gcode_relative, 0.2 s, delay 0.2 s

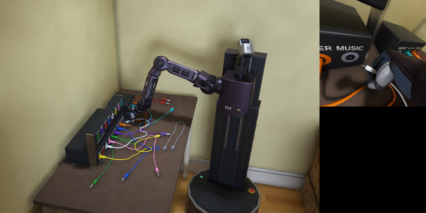R 198 -642 -1, 27 -17 -95, -53 -85 0, 14, tips 14 21 90, 14 58 91, 5 36 62, -8 34 55, -18 33 50. Base. Camera 1694 184 1054, -81 -33 -48, -38 92 1

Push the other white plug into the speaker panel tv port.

G91 G1 X-0.4 Y0.2 Z0.1 A0.0 B0.0 C-0.3 S6.8
M100 (thumb) 1.2 5.0 -0.1
M100 (index) 1.2 -5.4 0.1
